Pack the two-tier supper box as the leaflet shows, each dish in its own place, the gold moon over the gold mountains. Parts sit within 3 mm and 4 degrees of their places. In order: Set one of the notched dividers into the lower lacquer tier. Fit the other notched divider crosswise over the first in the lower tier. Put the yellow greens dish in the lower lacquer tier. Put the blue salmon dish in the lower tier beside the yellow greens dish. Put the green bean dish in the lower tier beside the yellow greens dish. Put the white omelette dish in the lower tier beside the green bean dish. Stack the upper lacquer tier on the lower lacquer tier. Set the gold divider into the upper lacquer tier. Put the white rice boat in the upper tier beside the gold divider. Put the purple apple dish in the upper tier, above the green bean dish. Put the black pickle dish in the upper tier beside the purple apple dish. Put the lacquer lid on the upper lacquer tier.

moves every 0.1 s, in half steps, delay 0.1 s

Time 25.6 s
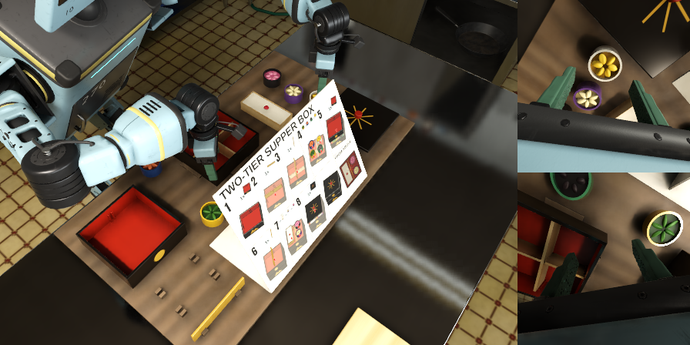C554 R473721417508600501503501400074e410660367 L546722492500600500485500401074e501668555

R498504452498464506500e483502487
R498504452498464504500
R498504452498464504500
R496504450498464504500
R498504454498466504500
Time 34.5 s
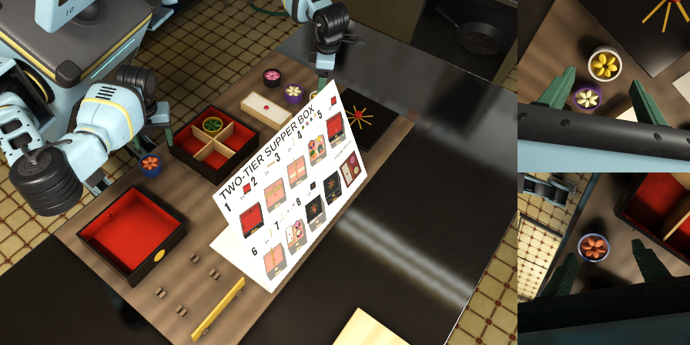C554 R432722435501600501600499510074e407660364 L546722492500600500484500401074e500667555

R479504484
R492502493
hold
hold
R502510500
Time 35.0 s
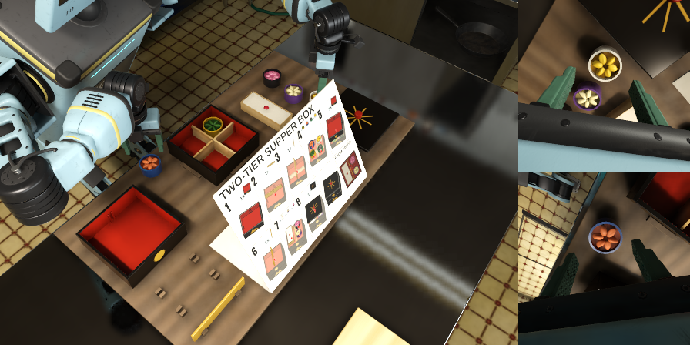C554 R428723432500600500600500510074e401661360 L546722492500600500485500401074e500667555

R502524498
R502542498
R502552498
R502550498
R502540498
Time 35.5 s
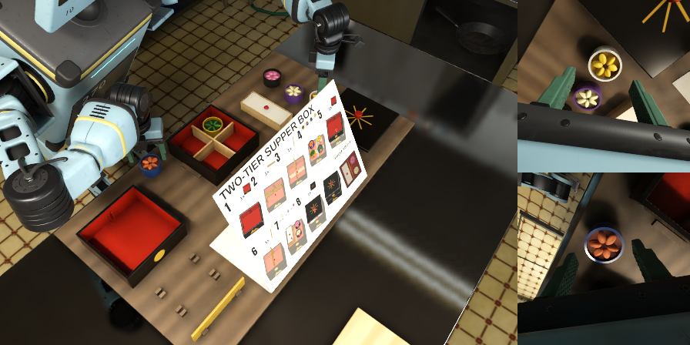C554 R428733431500600500600500510074e402666359 L546722492500600500485500401074e500667555

R500528500
R500516500
hold
hold
R500500500498500500460
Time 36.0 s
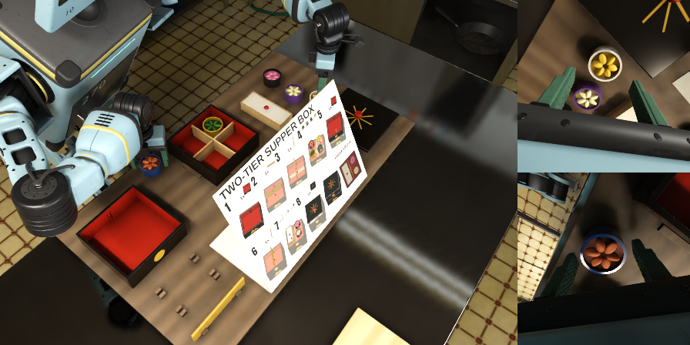C554 R429738431500600500600500510074e403671359 L546722492500600500485500401074e500667555

R500500500498500500460
R500500500500500500460
R500500500500500500460e500492500
R500498500500500500490
R500492500500500500490
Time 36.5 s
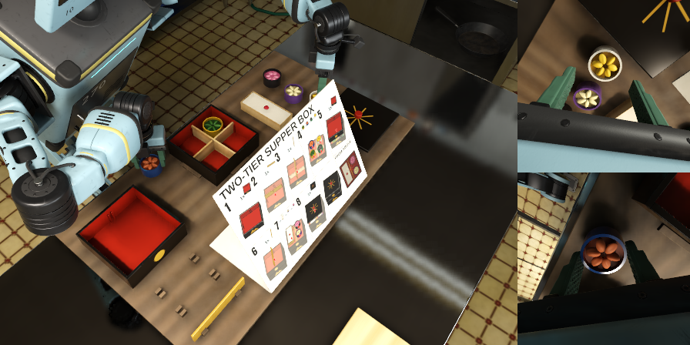C554 R429738431500600499600500510057e403670360 L546722492500600500485500401074e500667555

R500482500500500500490
R502462500
R508444503
R521438508
R539440513
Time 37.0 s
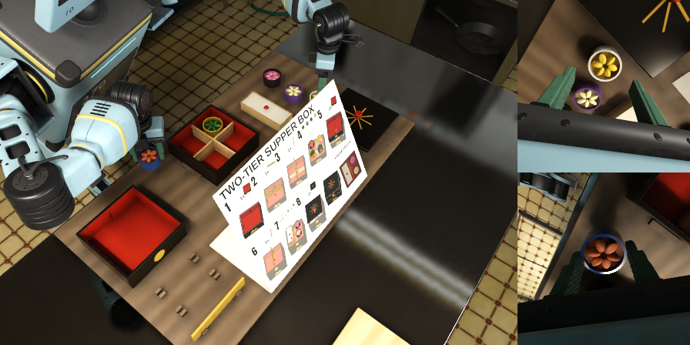C554 R430728431500600500600500510057e403665360 L546722492500600500484500401074e500667555

R563452519e532466531
R580466526
R590474531
R594480531500502498500
R594490531
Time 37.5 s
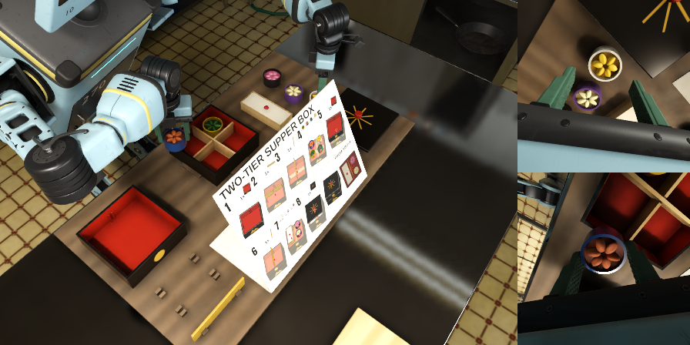C554 R449717438499600500600501510057e412659369 L546722492500600500485500401074e500667555

R594500531
R596508532
R596514530
R586516527
R572516524e534506555
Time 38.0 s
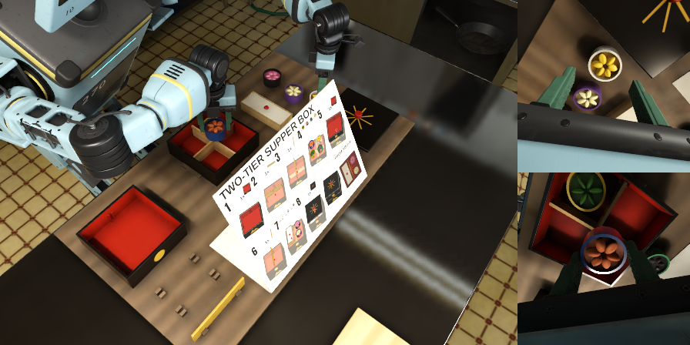C554 R475719447499600500600501509057e427661385 L546722492500600500485500401074e500667555

R553510516e523504540
R533506511
R516504503
R504502500498498498500
hold
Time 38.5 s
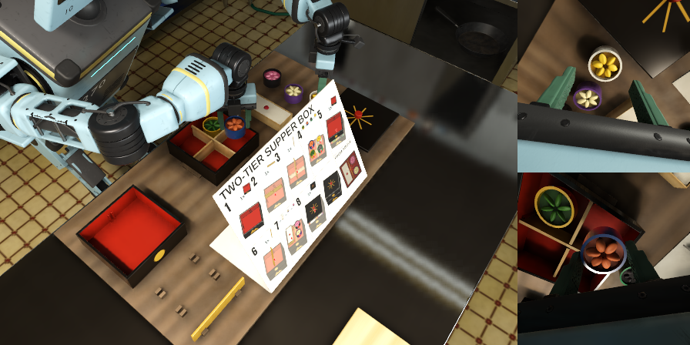C554 R485721450500600500600500509057e432663394 L546723492500600500485500401074e500667555

R500500500500500500500
R500500500
R500500500
R500506500
R498518500
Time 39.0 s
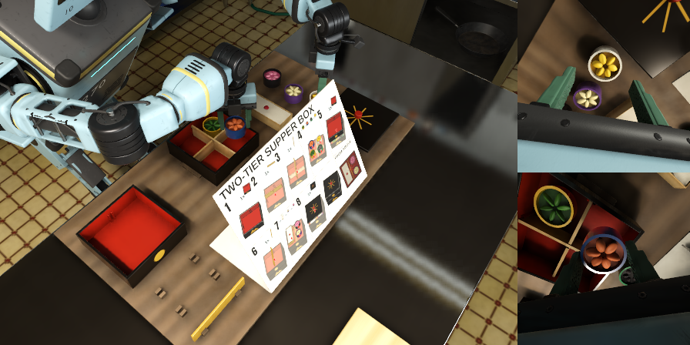C554 R485721450500600500600500509057e433663394 L546722492500600500484500401074e500667555

R498536500
R500550500
R500554502
R500548500
R498534500
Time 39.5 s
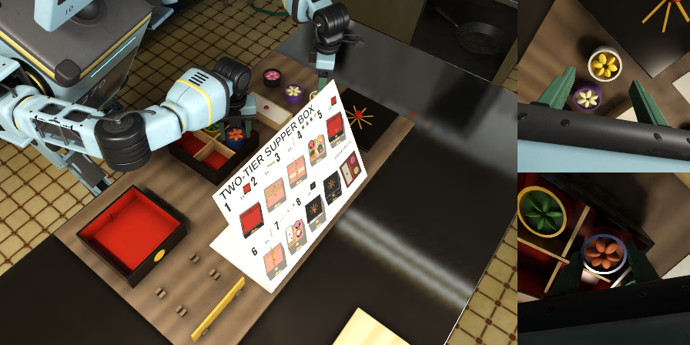C554 R485732450500600499600500509057e433669394 L546722492500600500485500401074e500667555

R500518500
R500508500
R500504500
hold
hold
R500502500500500500510
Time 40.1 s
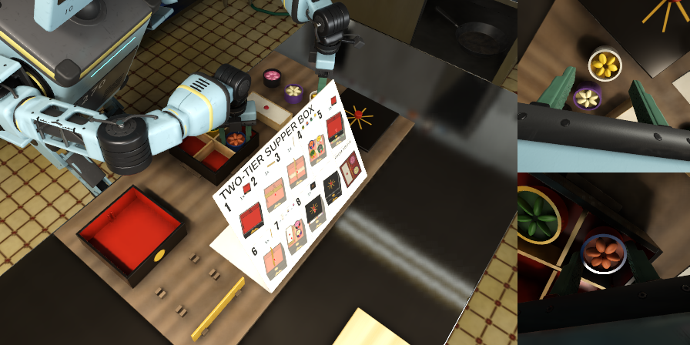C554 R485736450500600500600500509057e434672394 L546722492500600500485500401074e500667555

R500502500500500500504
hold
hold
R500494500
R500484500
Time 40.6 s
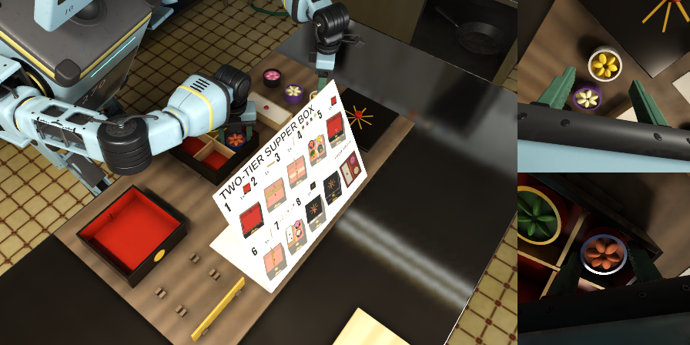C554 R485737450500600500600500509061e434672394 L546722492500600500485500401074e500667555

R500466500
R500446498
R502436494500496500500
R507438489500488500500
R512456479500480500500
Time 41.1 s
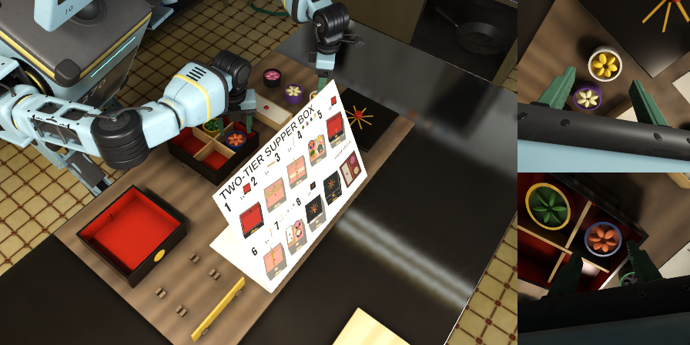C554 R485724449500600500599500512061e433666394 L546722492500600500485500401074e500667555

R515480467500472500500
R519498461500466500513
R521506460500464500500
R521508460500464500500
R521508458500464500500
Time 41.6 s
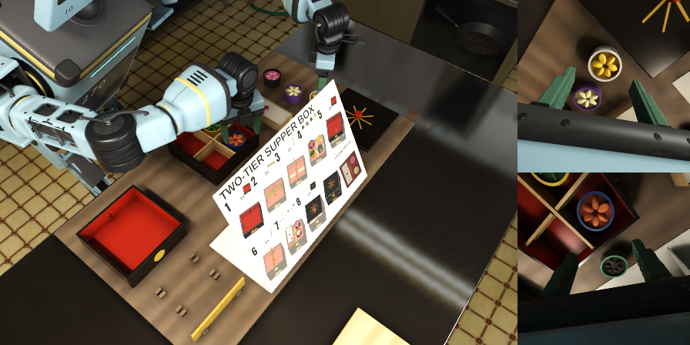C554 R490720440500600500592500540074e431665391 L546722492500600500485500401074e500667555

R519508457500462500500
R519508457500462500500
R521506462500464500500
R519506465500468500500
R514506471500474500500
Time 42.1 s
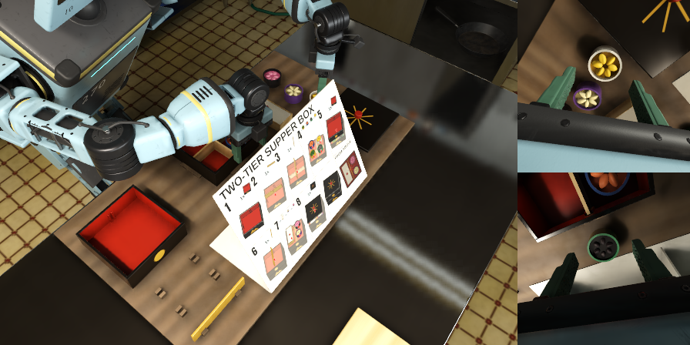C554 R496722429500600500572500569074e430668388 L546722492500600500485500401074e500667555

R510504479500482498500
R505500488498490498500
R502500496
R502500500500500500500
hold
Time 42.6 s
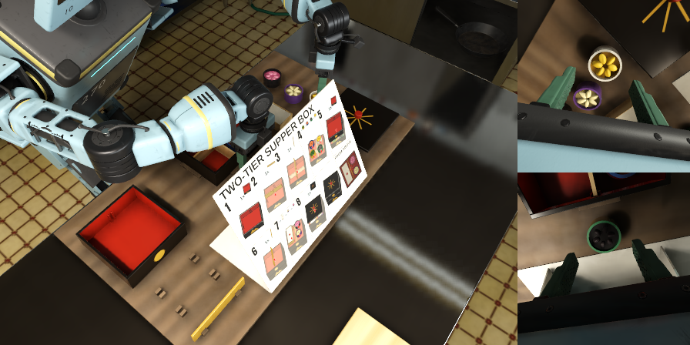C554 R498723425501600500564500577074e430669388 L546722492500600500485500401074e500667555

hold
R498512500
R498524502
R500540500
R500552500
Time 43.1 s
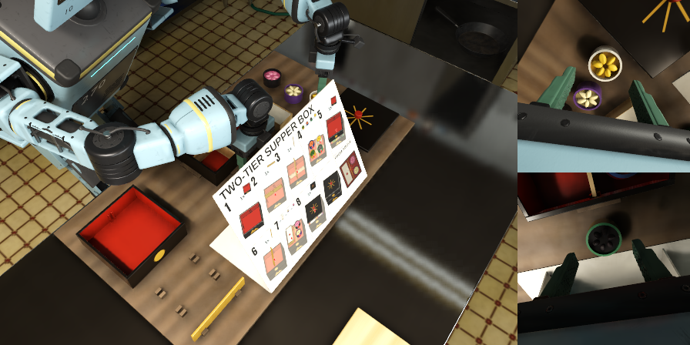C554 R497727425501600500564499577074e430670387 L546722492500600500485500401074e500667555

R500550500e502518500
R500540502
R500526500
R500516500
hold
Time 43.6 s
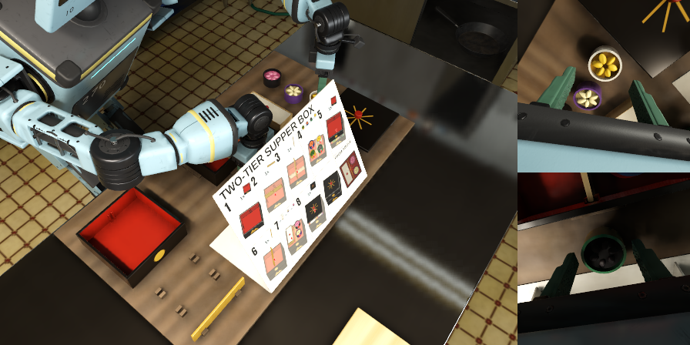C554 R497738425500600500564500577074e430675388 L546722492500600500485500401074e500667555

hold
R500500500500500500460
R500500500500500502460
R500500500500500502460
R500500500500500500490
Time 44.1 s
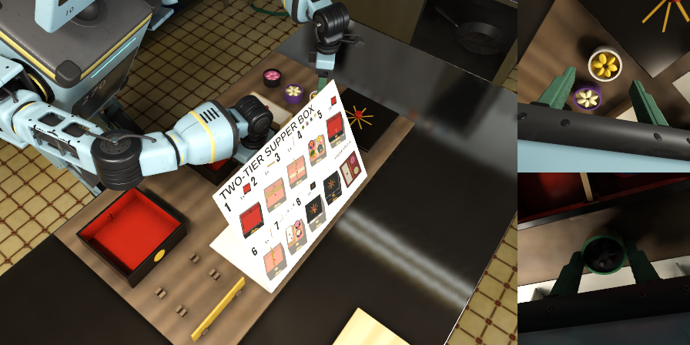C554 R498738425500600500564500577057e430676388 L546722492500600500485500401074e500667555

R500498500500500500490
R500492500500500500490
R500478500
R498454500
R496434502500502500500
R485428509500508500500
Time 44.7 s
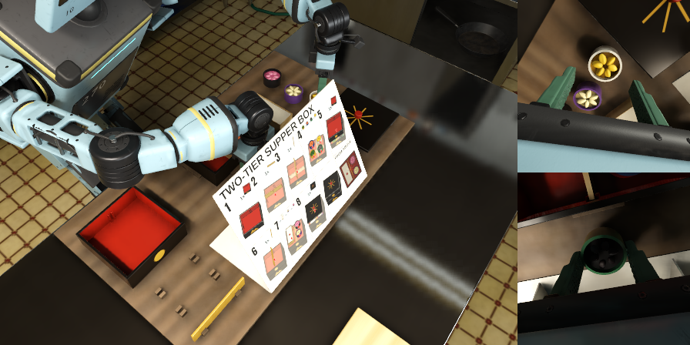C554 R497733425500600500564500577057e430673388 L546722492500600500485500401074e500667555

R473436514500516500500
R454456524500524500500
R439474531500530502500
R431486535500534502500
R427490538500538502500
